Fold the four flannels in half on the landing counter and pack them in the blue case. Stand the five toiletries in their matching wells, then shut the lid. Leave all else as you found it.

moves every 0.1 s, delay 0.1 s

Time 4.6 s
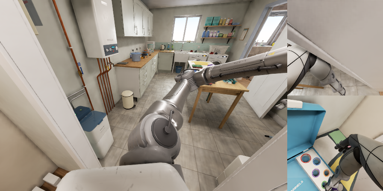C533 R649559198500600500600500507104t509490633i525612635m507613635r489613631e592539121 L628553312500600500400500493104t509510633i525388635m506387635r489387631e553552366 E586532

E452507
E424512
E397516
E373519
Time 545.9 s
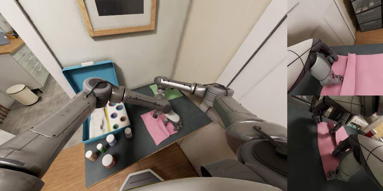C547 R530662363500600499477499403050t513518634i525584635m506584635r489584631e589587329 L545661326501600499410501544049t513482634i525417635m507416635r488416631e449570318 E488546

hold
L499500497
R499498498 L499501495
hold
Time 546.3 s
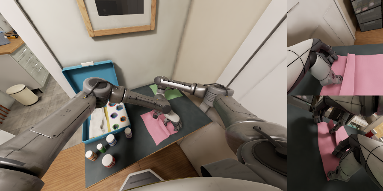C547 R530662363500600499477499403050t513518634i525584635m506584635r489584631e589587329 L545661325501600499410501544049t513482634i525417635m507416635r488416631e448570318 E488546

L499499497
hold
L499499499
R499499499
R499500499 L499500499
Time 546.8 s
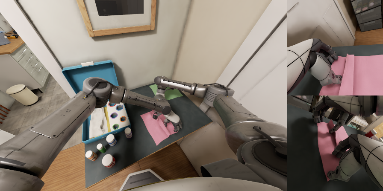C547 R530661363500600499477499403050t513518634i525584635m506584635r489584631e589587329 L545662325501600499410501544049t513482634i525417635m507416635r488416631e448570318 E488546

R499502499 L499501498
R499503499 L499502498
R499502499
R499502498 L499501499
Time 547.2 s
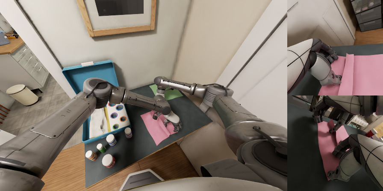C547 R530662363500600499477499403050t513518634i525584635m506584635r489584631e589588329 L545662325501600499410501544049t513482634i525417635m507417635r488416631e448571318 E488546

R500503498
L499501499
Li500499500
L499502499
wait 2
L499501499i499500500
